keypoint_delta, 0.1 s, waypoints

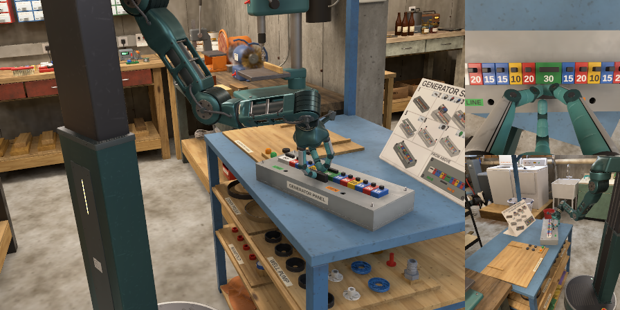R 218 481 1195, 27 95 18, 13 15 -98, 9, tips 0 -5 151, 5 3 152, -24 14 152. Base. Camera 576, -2 34 94, 100 6 0

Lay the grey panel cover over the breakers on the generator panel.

R499490499494495531502504473t500528480i466481468m500500500 B500500501
